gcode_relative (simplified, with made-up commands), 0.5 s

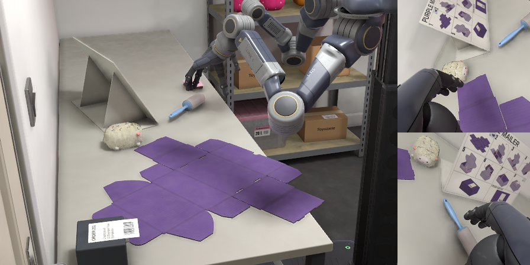R 426 -245 188, 0 0 -100, 100 0 0, 96, tips 15 -12 123, 21 106 124, 4 106 125, -13 107 122, -28 104 102. L 477 56 222, 0 0 -100, -83 56 0, 96, tips 15 12 123, 21 -106 124, 4 -106 125, -13 -107 122, -28 -104 102. Base. Camera 507 1636 792, 0 -91 -41, -100 1 -3

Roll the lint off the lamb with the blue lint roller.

T1 G91 G1 X0.0 Y-0.9 Z-0.2
T2 G91 G1 X0.0 Y-0.9 Z0.0
M100 (base) 35.4 -141.6 -2.3
